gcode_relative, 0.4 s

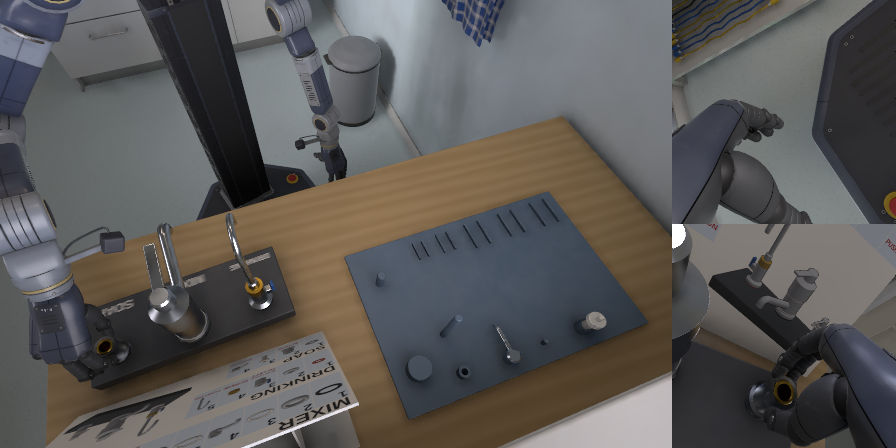R 480 -425 880, 0 1 -100, 91 -41 0, 27, tips 14 26 124, 24 67 125, 6 69 125, -10 42 58, -22 41 52. L 82 239 436, -49 0 -87, -87 0 49, 96, tips 15 12 123, 21 -106 124, 4 -106 125, -13 -107 122, -28 -104 102. Base. Camera 803 -199 1505, -42 28 -86, 57 82 0

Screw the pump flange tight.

T1 G91 G1 X0.0 Y-0.1 Z-0.1 A0.0 B-0.2 C-44.9 S11.2
T1 M100 (thumb) 0.5 4.8 -0.9
T1 M100 (index) -0.5 -2.1 -0.4
T1 M100 (middle) 0.3 -2.1 -0.7
T1 M100 (ring) -0.9 0.7 -0.7
T1 M100 (little) -0.3 -0.3 -0.8
